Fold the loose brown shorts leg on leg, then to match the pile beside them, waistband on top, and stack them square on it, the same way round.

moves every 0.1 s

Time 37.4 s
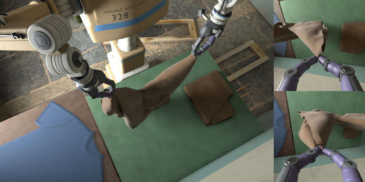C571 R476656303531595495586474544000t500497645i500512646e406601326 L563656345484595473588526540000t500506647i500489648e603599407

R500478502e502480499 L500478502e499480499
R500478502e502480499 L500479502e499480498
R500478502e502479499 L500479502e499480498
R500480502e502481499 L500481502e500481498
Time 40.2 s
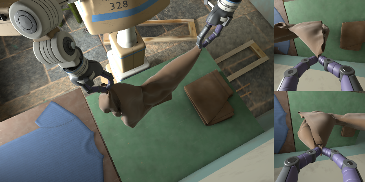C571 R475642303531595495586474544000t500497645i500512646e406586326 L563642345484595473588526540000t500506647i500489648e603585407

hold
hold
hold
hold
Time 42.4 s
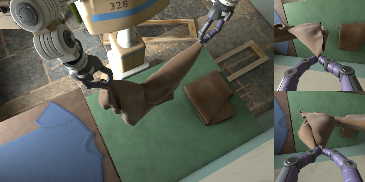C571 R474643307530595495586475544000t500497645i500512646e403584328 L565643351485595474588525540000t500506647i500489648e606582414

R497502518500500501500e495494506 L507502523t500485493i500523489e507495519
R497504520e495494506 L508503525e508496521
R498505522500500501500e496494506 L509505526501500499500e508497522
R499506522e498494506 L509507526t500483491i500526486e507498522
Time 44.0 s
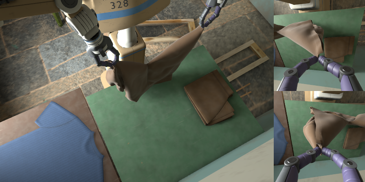C571 R477664336523597492588483544000t500497645i500512646e410582328 L578665385491597477590518540000t500506647i500489648e615583443

R500518489497500499500 L502516490497498498500t500475485i500538476e491488490
R503520484496500498500 L504519485496499499500t500473483i500540473e506513480
R505521481496500498500 L506521481496500498500e513523475
R505520481496500498500 L506520480496500498500e512525477
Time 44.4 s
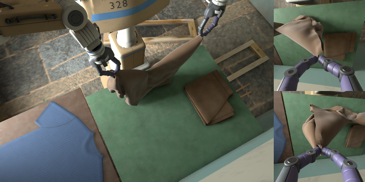C571 R478674329525596488588483545000t500497645i500512646e412588323 L579674378494596473590517541000t500506647i500489648e615584435

R505519482496501498500 L505519482496499498500e509525479
R504518483497501498500 L503518484496499499500e507522483
R503518484497500498500 L503519484497500499500
R503518483497500499500 L503518483497500499500
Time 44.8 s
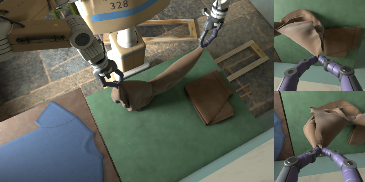C571 R481683321527595484588482545000t500497645i500512646e414595319 L582683369496595469590517541000t500505647i500489648e618593427

R503519482497500499500 L504518482497500498500
R504518482 L504518482
R504518483498501498500 L505518483498500499500
R504517483 L505517483497500499500
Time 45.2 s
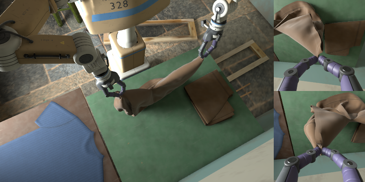C571 R482690313528594481588483545000t500497645i500512646e415603316 L584691362497594466590517540000t500506647i500489648e618599420

R505516483498500499500 L504517483
R504515483497500499500 L504516483498499499500
R504515483 L504514483
R504512485 L504511485
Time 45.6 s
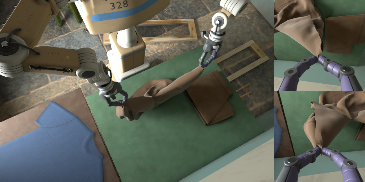C571 R484698305529593478588483545000t500497645i500512646e416609315 L586699354499593464590517540000t500505647i500489648e617605414

R503510488499500499500 L503510488498500500500
R502508491 L502508491
R501506493 L502506493t500477487i500535479
R501504495499500500500 L502504494t500483491i500527486
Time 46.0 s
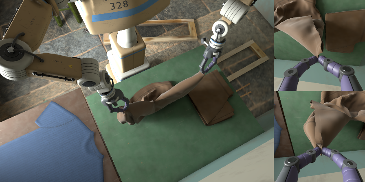C571 R486703299530593478588483545000t500497645i500512646e417613314 L588703348499593463590517540000t500505647i500489648e616609411

R501501497 L500502497t500486493i500523489
R500500499 L499500499
R500499500
hold
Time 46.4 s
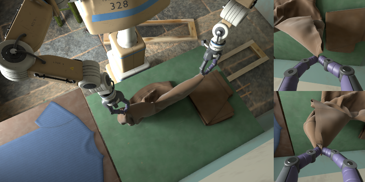C571 R487705297530593477588483545000t500497645i500512646e417614314 L588705346499593462590517540000t500506647i500489648e616609410

hold
hold
hold
hold
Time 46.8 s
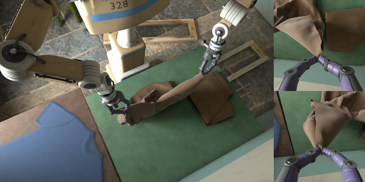C571 R487705297530593477588483545000t500497645i500512646e417614314 L588705346499593462590517540000t500506647i500489648e616609410

R498498501
hold
hold
hold
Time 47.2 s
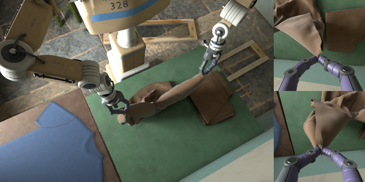C571 R486705297530593477588483545000t500497645i500512646e417614314 L588705346499593462590517540000t500506647i500489648e616609410

hold
hold
hold
hold
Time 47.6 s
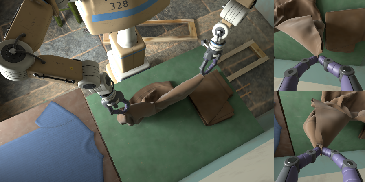C571 R486705297530593477588483545000t500497645i500512646e417614314 L588705346499593462590517540000t500506647i500489648e616609410

hold
hold
hold
hold
hold
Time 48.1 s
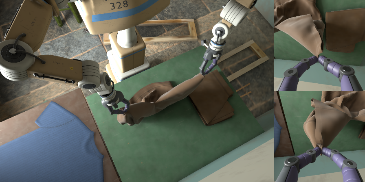C571 R486705297530593477588483545000t500497645i500512646e417614314 L588705346499593462590517540000t500506647i500489648e616609410

hold
hold
hold
hold
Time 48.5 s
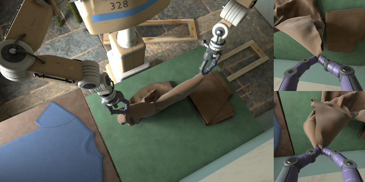C571 R486705297530593477588483545000t500497645i500512646e417614314 L588705346499593462590517540000t500506647i500489648e616609410

hold
hold
hold
Re501500500 L500498501e499502499
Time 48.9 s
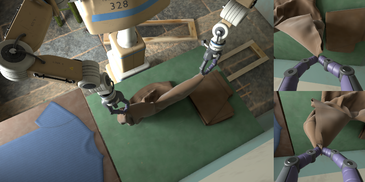C571 R486705297530593477588483545000t500497645i500512646e417614314 L588705346499593462590517540000t500506647i500489648e616609410

Re500501501 Le499503500
hold
Re500503501 Le499503500
Re499504501 Le499504501
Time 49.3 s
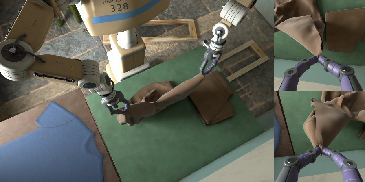C571 R486705297530593477588483545000t500497645i500512646e417614314 L588705346499593462590517540000t500506647i500489648e616610411

Re499505501 Le499506501
Re499505501 Le499505501
Re499505501 Le499505501
R499498501e499506502 Le499507502
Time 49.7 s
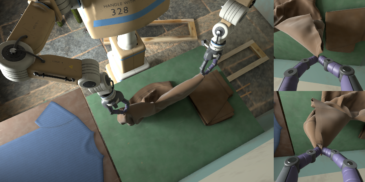C571 R486705297530593477587483545000t500497645i500512646e416616315 L588705346499593462590517540000t500506647i500489648e616612412

Re499507502 Le498507502
Re499507503 L499498502e498507503
Re499507503 Le498508503
Re499508503 Le498509503
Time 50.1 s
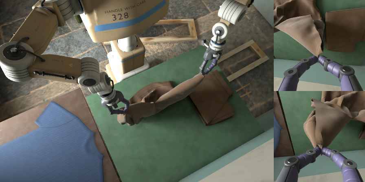C571 R486705297530593477587483545000t500497645i500512646e415619316 L588705346499593462590517540000t500506647i500489648e615615414

R500497501e499509503 Le498509503
Re499510503 L500498501e497510503
Re499509504 Le497510503
Re499510504 L499498501e497510503
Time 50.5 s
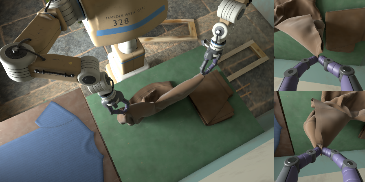C571 R486704297530593477587483545000t500497645i500512646e414623318 L588704346499593462590518540000t500506647i500489648e615619417

Re499510504 Le496510503
Re499511504 Le496511503
Re500511504 L500498501500500499500e496511503
Re500511504 Le496512503
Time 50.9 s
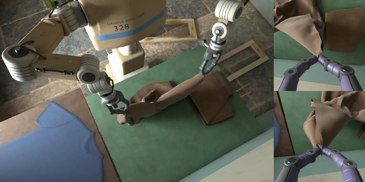C571 R486704297530593477588483545000t500497645i500512646e413628320 L588704346499593462590517540000t500506647i500489648e613624419

Re500511504 Le496512503
Re500511504 Le496511502
Re501511504 L499499501e496511502
Re501510504 Le496511502
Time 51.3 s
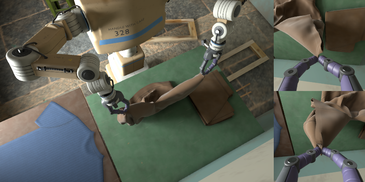C571 R486704297530593477587483545000t500497645i500512646e413632322 L588704346499593462590517540000t500506647i500489648e612629421

Re501510504 Le496511502
Re501511504 Le496511502
Re502511504 Le495512502
Re502511505 Le495512501
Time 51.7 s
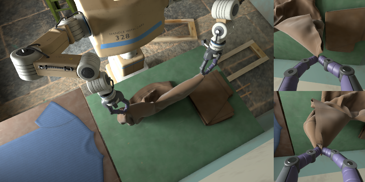C571 R486704297530593477587483545000t500497645i500512646e413637324 L588704346499593462590517540000t500506647i500489648e610634423

Re502511505 Le495512501
R499499501e502511505 Le494512501
Re503512505 Le494512501
Re504512505 Le493512501
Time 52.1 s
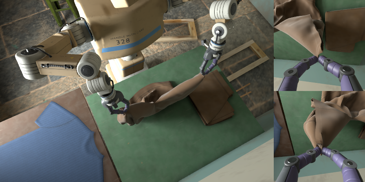C571 R486704297530593477587483545000t500497645i500512646e413642327 L588705346499593462590517540000t500506647i500489648e608639424

Re504512505 Le494512500
Re504510504 Le494511499
Re504508503 Le495509499
Re503507503 L499500501e496507499
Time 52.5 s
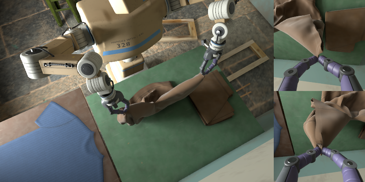C571 R486704297530593477587483545000t500497645i500512646e414646329 L588704346499593462590517540000t500506647i500489648e605643425

Re503507502 Le496507499
Re503506502 Le496506499
R500500502e503505502 Le497505499
Re503504501
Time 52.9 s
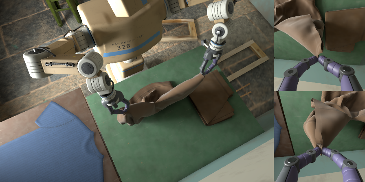C571 R486705297530593477588483545000t500497645i500512646e415648330 L588705346499593462590517540000t500506647i500489648e604645425

hold
R499499501e502503500 Le499503498
hold
hold
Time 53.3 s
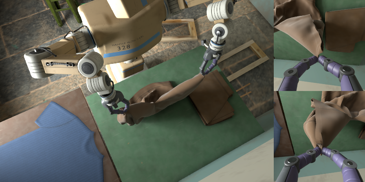C571 R486705297530593477587483545000t500497645i500512646e415649331 L588705346499593462590517540000t500506647i500489648e603646425

hold
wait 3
R500500500 L500500500
R500501498499500499500e501500501 L500502498
R501504494e501501500 L501504495499500500500
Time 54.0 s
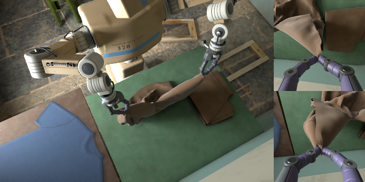C571 R487705297530592476587483545000t500497645i500512646e415649331 L588705345499593462590517540000t500506647i500489648e603647424

R502506492498500499500 L502506492498500499500
R503509488497500499500 L503509488497500499500
R504512485497501499500 L504512485497500498500
R505514482497501499500 L505515483497499498500
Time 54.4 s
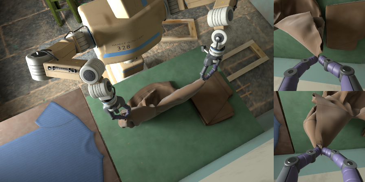C571 R488710291531591474588484545000t500497645i500512646e416651329 L590710340501591459590517539000t500506647i500489648e604649421

R505516480496500498500 L505516481496499498500
R505518479495500498500 L505517479495500497500
R505518480495501498500 L505517479495500497500t500483491i500526486
R506518480495501498500 L505519480496499497500t500481490i500530484
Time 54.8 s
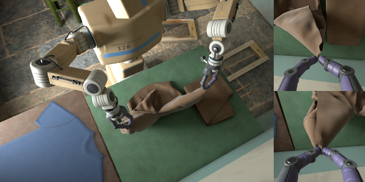C571 R490717282533589469587484546000t500497645i500512646e418657324 L592717331504589455591516539000t500506647i500489648e605654415

R506518480494500498500 L505519480496499497500t500478488i500533481
R505519480494500498500 L505519480495500497500t500476486i500536478
R504519480495501498500 L505518480494500497500t500474484i500539475e500512486
R505519480495501498500 L505519481494499497500t500473483i500541473e499512485
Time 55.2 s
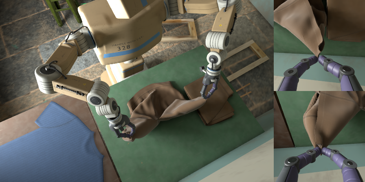C571 R493727272535586461587486546000t500497645i500512646e419662321 L595726321509585449591514539000t500506647i500489648e605659409

R506519481494501498500 L505519481495499497500e499514485
R505519481494501497500 L506519481495499497500e498515485
R505519482494500497500 L506519482495500497500
R505519482494500498500 L505519482494500497500
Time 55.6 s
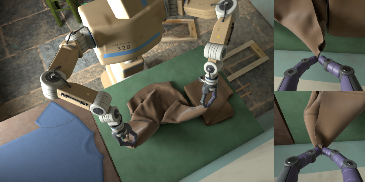C571 R496736262537581454587487547000t500497645i500512646e421669317 L598735311513581443591513539000t500506647i500489648e604665403

R505519482494501498500 L505520482494499497500
R505520482493501498500e509514494 L505521482495499497500
R505520481493501498500 L504521482495499496500
R505520482494501497500 L504521482494499496500
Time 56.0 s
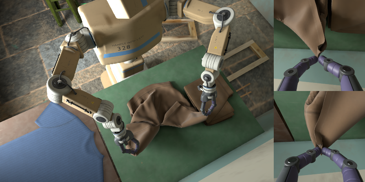C571 R498744255538576448588489547000t500497645i500512646e424675315 L600744304517577438591512539000t500506647i500489648e603672396

R505522483494501497500 L505521482493500496500
R505522483493501498500 L505521482493500496500
R505521483492500498500 L505521483494499496500
R505521483493500497500 L505522484494499496500e495531486
